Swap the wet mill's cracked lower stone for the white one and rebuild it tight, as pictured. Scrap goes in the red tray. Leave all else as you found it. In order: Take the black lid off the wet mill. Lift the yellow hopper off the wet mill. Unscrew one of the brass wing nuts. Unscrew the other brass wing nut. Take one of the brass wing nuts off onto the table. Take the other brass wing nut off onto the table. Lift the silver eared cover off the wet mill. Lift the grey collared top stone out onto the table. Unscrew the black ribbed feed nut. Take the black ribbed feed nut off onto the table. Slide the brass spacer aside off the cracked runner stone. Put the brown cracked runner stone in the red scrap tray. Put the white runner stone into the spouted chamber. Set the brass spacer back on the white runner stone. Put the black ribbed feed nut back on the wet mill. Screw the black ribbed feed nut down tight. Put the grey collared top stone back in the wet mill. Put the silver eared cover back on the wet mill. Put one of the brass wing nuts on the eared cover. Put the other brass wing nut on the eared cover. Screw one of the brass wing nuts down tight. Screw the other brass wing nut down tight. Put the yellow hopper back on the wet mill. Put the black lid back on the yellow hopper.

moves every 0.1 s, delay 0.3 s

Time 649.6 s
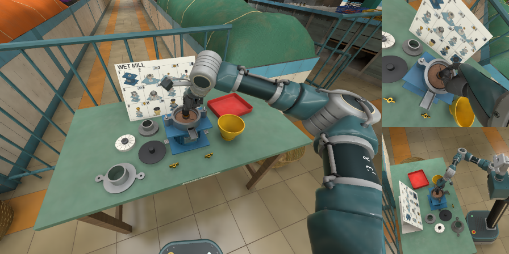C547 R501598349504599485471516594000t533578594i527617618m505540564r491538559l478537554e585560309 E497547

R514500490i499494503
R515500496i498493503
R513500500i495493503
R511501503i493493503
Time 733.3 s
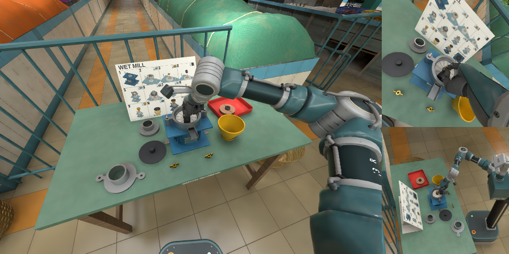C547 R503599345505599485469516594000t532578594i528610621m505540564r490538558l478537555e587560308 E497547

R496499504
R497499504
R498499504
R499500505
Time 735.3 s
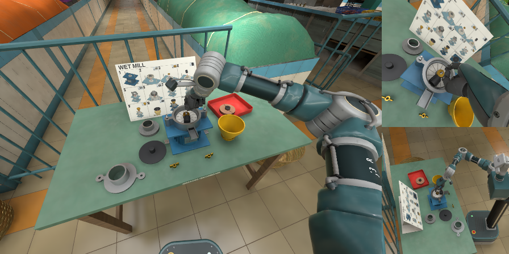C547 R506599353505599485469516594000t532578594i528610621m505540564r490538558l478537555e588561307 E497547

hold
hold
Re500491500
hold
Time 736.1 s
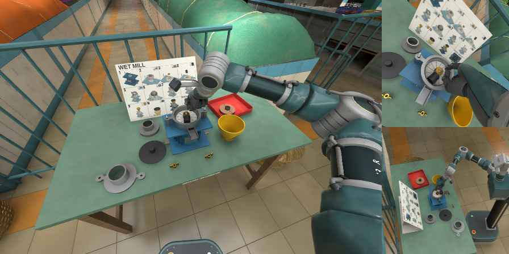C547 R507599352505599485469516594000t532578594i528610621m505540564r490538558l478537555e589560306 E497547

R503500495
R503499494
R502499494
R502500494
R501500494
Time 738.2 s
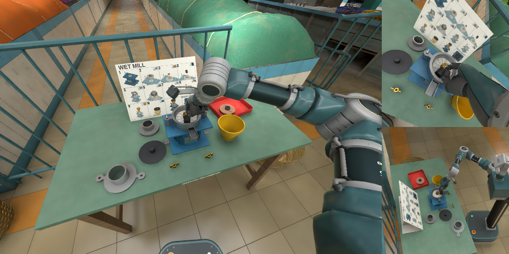C547 R506599344505599485469516594000t532578594i528610621m505540564r490538558l478537555e590560306 E497547

R493499501
R493500501
R494500502
R495500502
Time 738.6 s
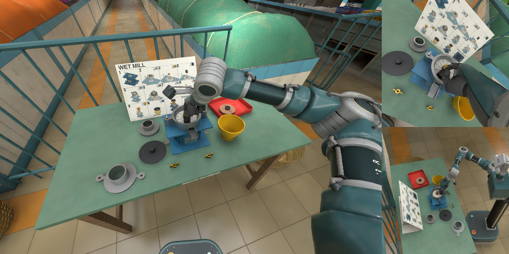C547 R504599344504599485469516594000t532578594i528610621m505540564r490538558l478537555e588560307 E497547

R496499503
R496499503
R496499504
R496500504
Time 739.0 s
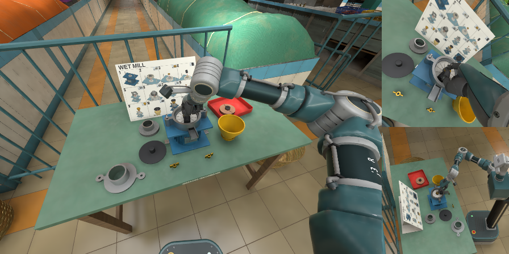C547 R502599346505599485469516594000t532578594i528610621m505540564r490538558l478537555e586560308 E497547

R498500505
R499500505
R499500504
R500500504
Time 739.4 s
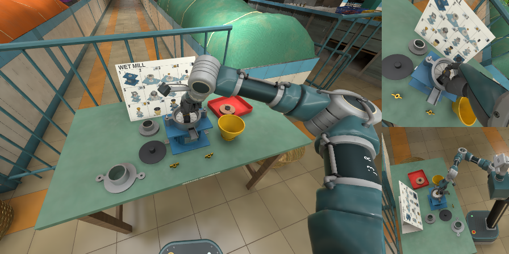C547 R501599348505599485469516594000t532578594i528610621m505540564r490538558l478537555e585560309 E497547

R501499504
R502499504
R502499504
R503500504
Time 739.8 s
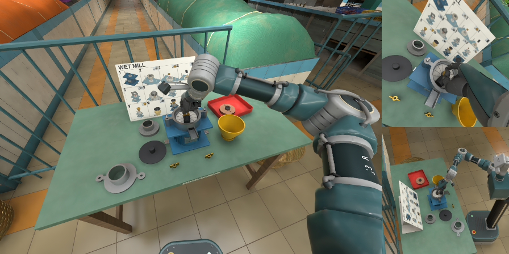C547 R501599350505599485469516594000t532578594i528610621m505540564r490538558l478537555e585560309 E497547

R503500503
R503500502
R504499501
R504499501
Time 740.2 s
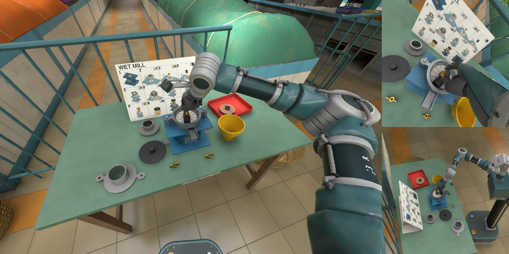C547 R502599352505599485469516594000t532578594i528610621m505540564r490538558l478537555e585561309 E497547

R505499500
R504500500
R505500499
R505500498
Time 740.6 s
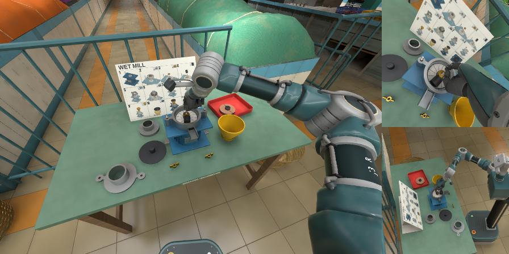C547 R504599353504599485469516594000t532578594i528610621m505540564r490538558l478537555e587561308 E497547

R505499497
R503499497
hold
R499500499
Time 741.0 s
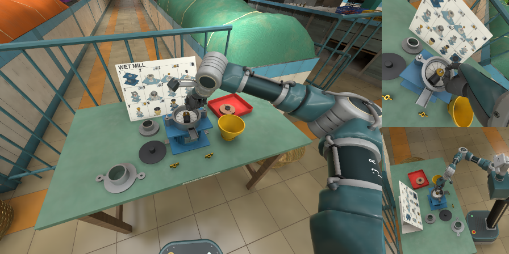C547 R507599353504599485469516594000t532578594i528610621m505540564r490538558l478537555e589561307 E497547

hold
hold
R500499498
R502499497
R503499496
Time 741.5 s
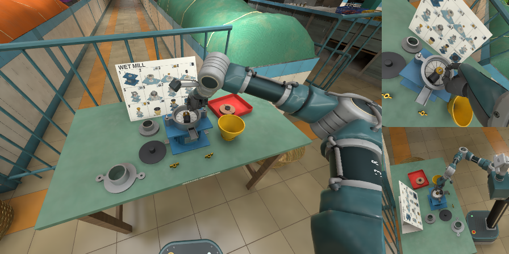C547 R507599352504599485469516594000t532578594i528610621m505540564r490538558l478537555e589561306 E497547

R503499495
R502499494
R502500494
R501500493
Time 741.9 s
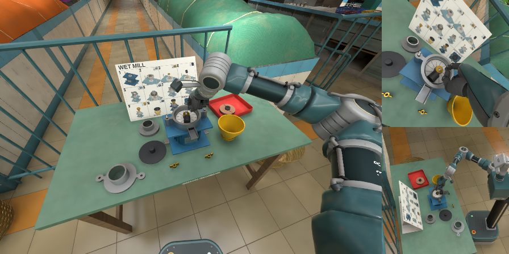C547 R509599351504599485469516594000t532578594i528610621m505540564r490538558l478537555e590561306 E497547

R500500493
R499499493
R499499494
R498499494
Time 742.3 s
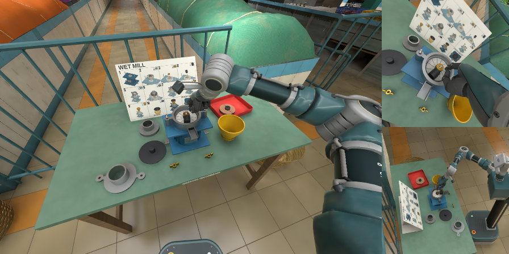C547 R510599349504599485469516594000t532578594i528610621m505540564r490538558l478537555e592561305 E497547

R498500493
R497500493
R496500494
R495499495
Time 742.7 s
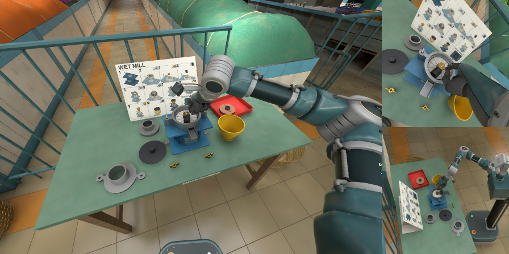C547 R509599347504599485469516594000t532578594i528610621m505540564r490538558l478537555e592561304 E497547

R495499495
R494499496
R494499497
R493500497
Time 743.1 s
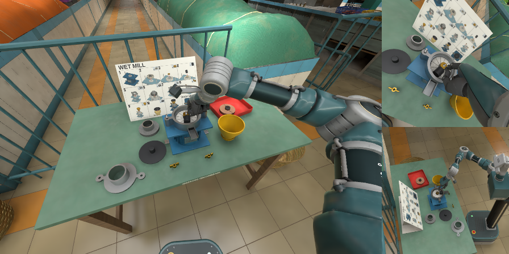C547 R508599345505599485469516594000t532578594i528610621m505540564r490538558l478537555e592561305 E497547

R493500498
R493500498
R494499499
R494499500
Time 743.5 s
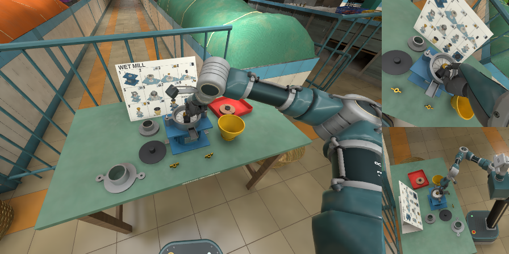C547 R505599344505599485469516594000t532578594i528610621m505540564r490538558l478537555e590561306 E497547

R494500501
R494500501
R494500502
R495499503
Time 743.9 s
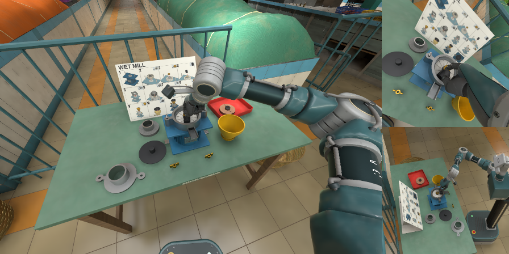C547 R503599345505599485469516594000t532578594i528610621m505540564r490538558l478537555e588561307 E497547

R495499503
R496500503
R497500504
R498500505
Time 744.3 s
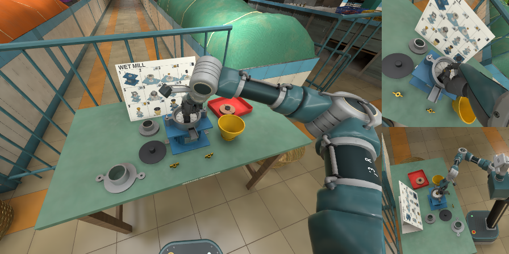C547 R501599346505599485469516594000t532578594i528610621m505540564r490538558l478537555e586561308 E497547

R498499505
R498499504
R499500504
R500500504
